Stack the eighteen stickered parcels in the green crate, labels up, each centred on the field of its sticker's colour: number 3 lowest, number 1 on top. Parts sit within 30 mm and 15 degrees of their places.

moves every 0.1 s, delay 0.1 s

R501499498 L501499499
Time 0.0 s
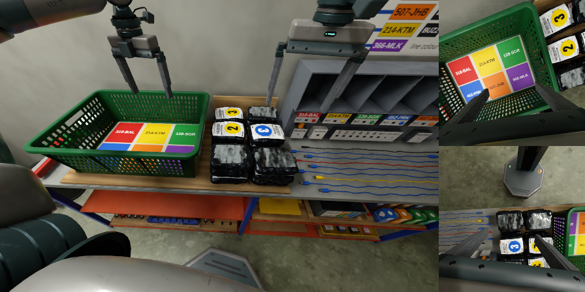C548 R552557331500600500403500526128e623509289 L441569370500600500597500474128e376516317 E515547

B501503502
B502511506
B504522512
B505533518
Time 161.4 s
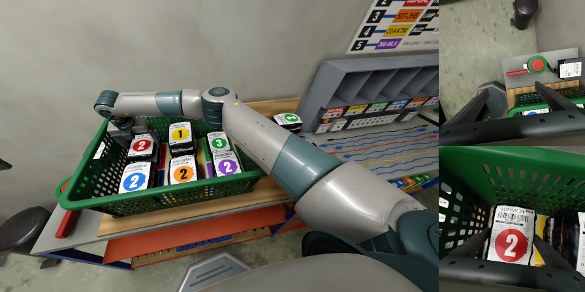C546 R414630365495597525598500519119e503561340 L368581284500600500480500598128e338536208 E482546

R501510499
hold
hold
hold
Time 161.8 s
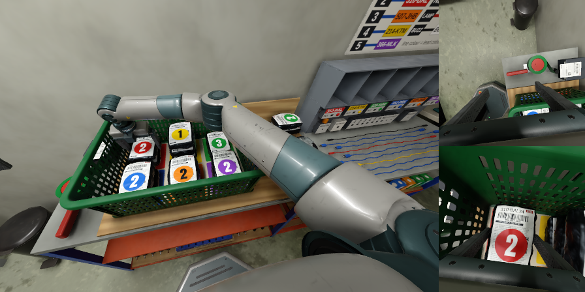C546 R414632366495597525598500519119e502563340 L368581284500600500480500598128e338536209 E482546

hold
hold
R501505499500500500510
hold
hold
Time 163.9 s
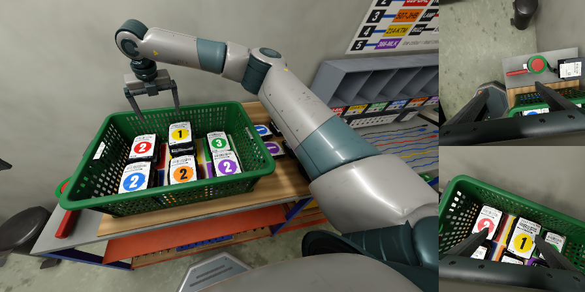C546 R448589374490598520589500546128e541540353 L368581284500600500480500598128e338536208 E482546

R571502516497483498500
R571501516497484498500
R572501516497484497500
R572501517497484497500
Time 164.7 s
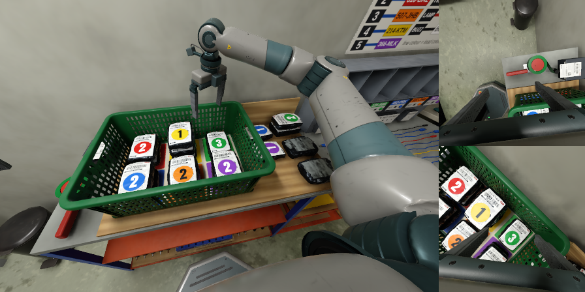C546 R495590385489599510565500576128e583546352 L368581284500600500480500598128e338536208 E482546

R572500516498484497500
R571500517498484497500
R572500517499484497500
R572501517499484497500
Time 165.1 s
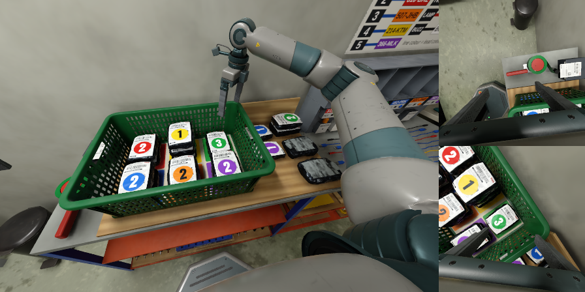C546 R519591391490599505549500587128e598548347 L367581284500600500480500598128e338536208 E482546

R572501516499484497500
R572501517499484497500
R571501517499483497500
R571501517499483497500
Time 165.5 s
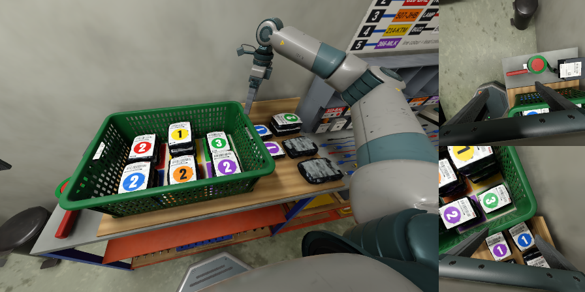C546 R542591397492600502531500595128e610549341 L367581284500600500480500598128e337536208 E482546

R571500517500483497500
R571500517500484497500
R571500517500484496500
R571502517500484496500e514496490
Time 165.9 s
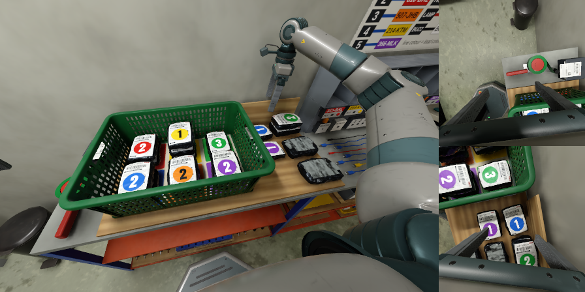C546 R566591403495600500512500599128e618549336 L367581284500600500480500598128e337536208 E482546

R571506517501484496500
R566516516501485497500
R560530514501486497500
R547545511500489498500
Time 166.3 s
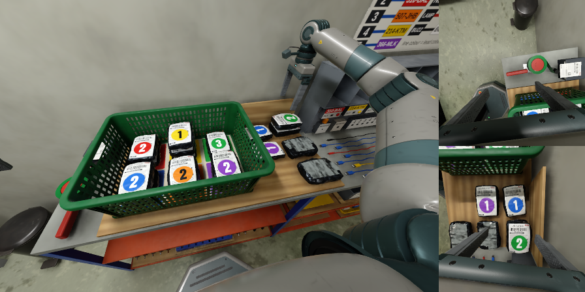C546 R589595409498600500493500600128e623550333 L367581284500600500480500598128e337536208 E482546

R532558507501492498500
R518553504
R508534501
hold
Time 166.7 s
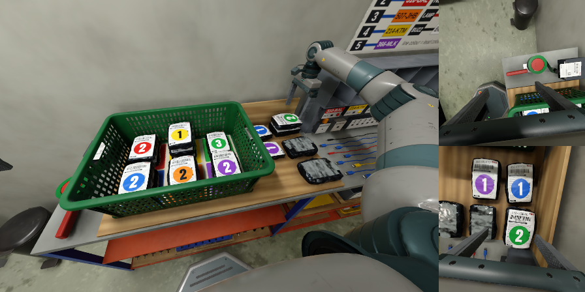C546 R600613412500600500484500599128e625557331 L367581284500600500480500598128e337536208 E482546

hold
hold
L500499499
hold
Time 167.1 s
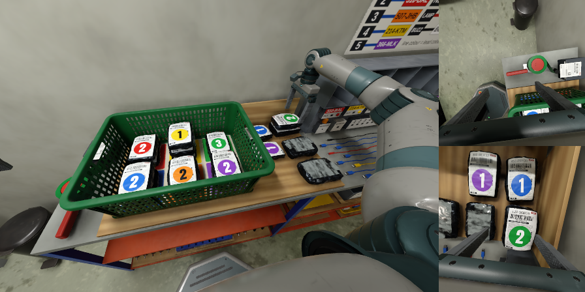C546 R600615412500600500484500599128e626557330 L367581284500600500480500598128e337536208 E482546

hold
R499499499
R498499499
hold
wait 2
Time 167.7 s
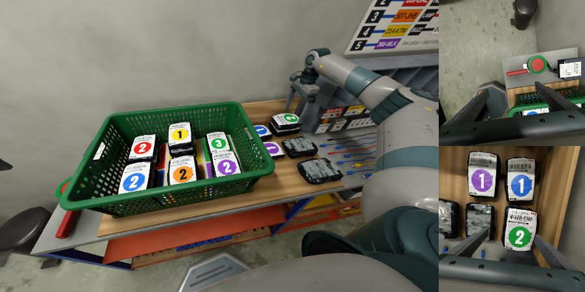C546 R600615412500600500484500599128e626557331 L367581284500600500480500598128e337536208 E482546

R502512500500499500500
R504525501
R505533501
R503530500500499500500
R502519495
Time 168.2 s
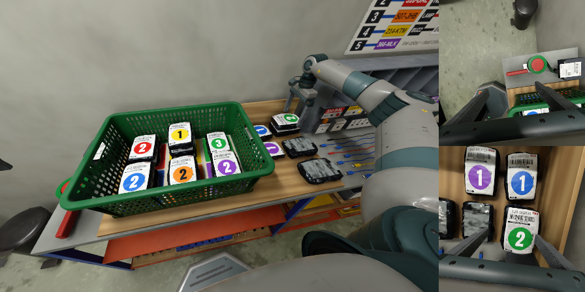C546 R601623412500600500483500599128e625560330 L367581284500600500480500598128e337536208 E482546

R502509490
R502505485
R503505484
R504504484
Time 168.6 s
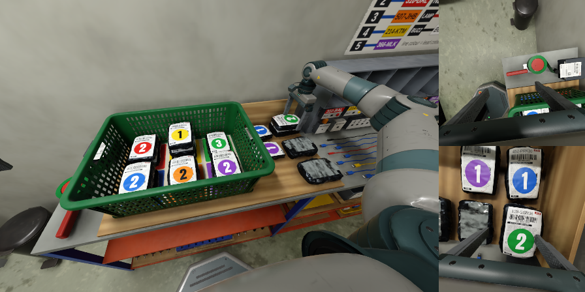C546 R601626410500600502483498598128e629561328 L367581284500600500480500598128e337536208 E482546

R504503484
R504496486
R503487490
R502480501
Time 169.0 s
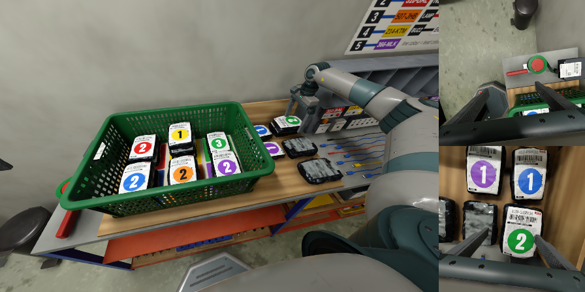C546 R602625406500600502483498598128e632561325 L367581284500600500480500598128e337536208 E482546

R500475513
R500476521
R500478523
R501484516
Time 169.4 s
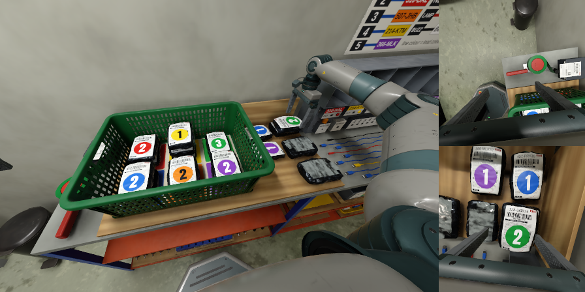C546 R603618410500600500483500598128e627558330 L367581284500600500480500598128e337536208 E482546

hold
R501496501
hold
hold
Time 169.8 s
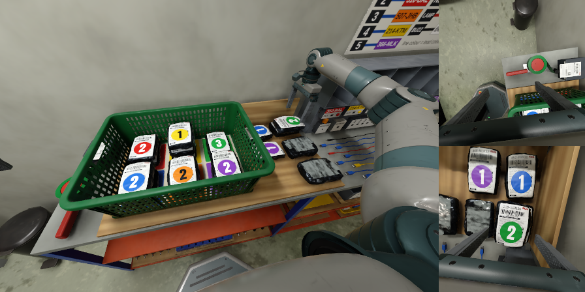C546 R603615413500600500483500598128e625557331 L367581284500600500480500598128e337536208 E482546

hold
R500514499
R499529499
R500540498
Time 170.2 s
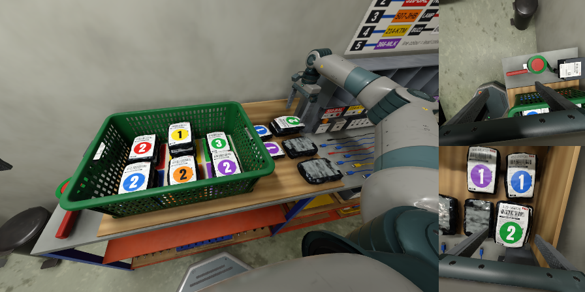C546 R603619413500600500483500598128e625559331 L367581284500600500480500598128e337536208 E482546

R500540499
R500536499
R500532499
R500521499e498505501
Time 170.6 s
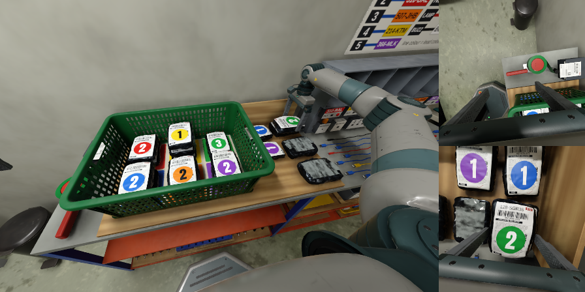C546 R603632413500600500483500598128e625564331 L367581284500600500480500598128e337536208 E482546

hold
hold
hold
R500499498500499500500
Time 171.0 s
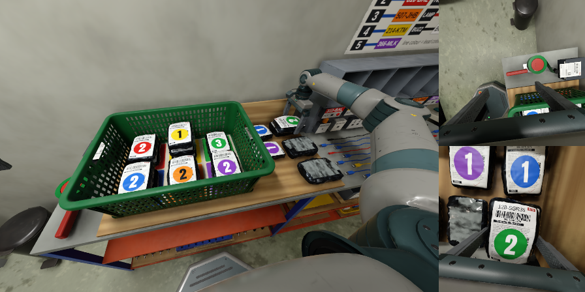C546 R603634413500600500483500598128e625563331 L367581284500600500480500598128e337536208 E482546

hold
hold
R500499499
R500499499500500500460
R500499499500500500460
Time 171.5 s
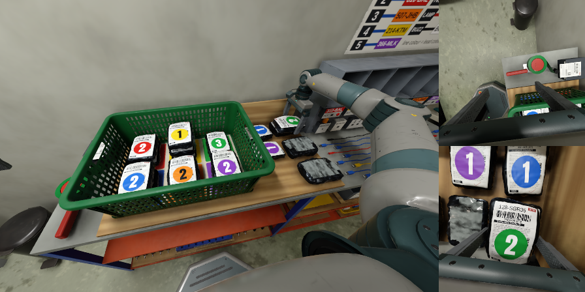C546 R603634413500600500482500598128e625563331 L367581284500600500480500598128e337536208 E482546

R500499499500500500460
R500499499500500500490
R500487499500500500490
R500467499500500500490
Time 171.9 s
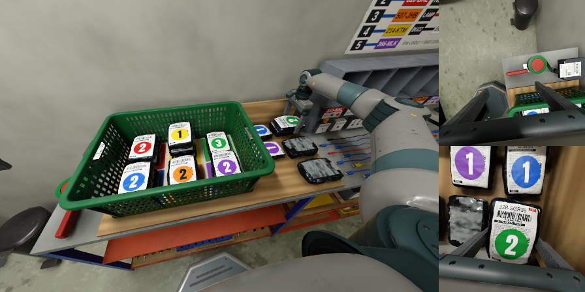C546 R603634413500600500482500598117e625563331 L367581284500600500480500598128e337536208 E482546

R499446500
R499432499500501500500
R495429497500502500500
R490429495500505500500
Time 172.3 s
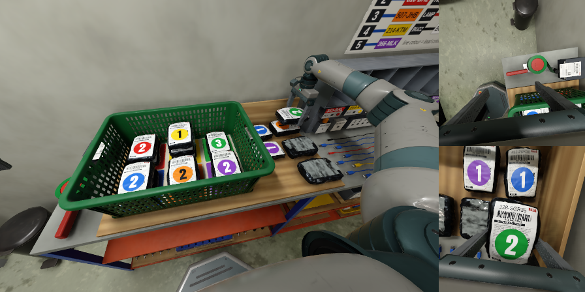C546 R602615413500600500483500598118e625556331 L367581284500600500480500598128e337536208 E482546

R481434492500508500500
R470440489500513500500
R460450486500517500500
R452463484500520500500
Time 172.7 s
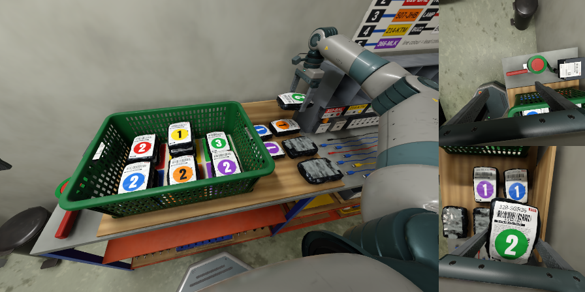C546 R594595410500600500496500600118e622549333 L367581284500600500480500598128e337536208 E482546

R448477482500522500500e487490509
R445487481500523500500e489488506
R445494480500523501500e487489509
R445496480500524501500e485493510
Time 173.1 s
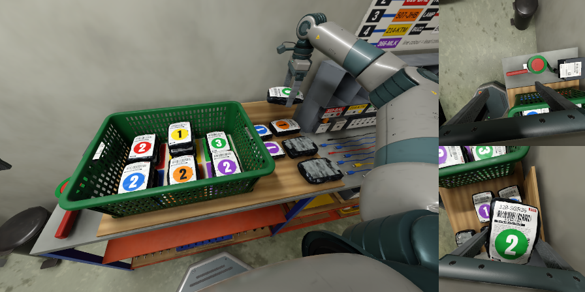C546 R576589405501600501522499598118e619545335 L367581284500600500480500598128e337536208 E482546

R445498480500524501500e483497511
R446499481499524501500e480499513
R446499481499523501500e477498514
R446498481500523501500e475498515
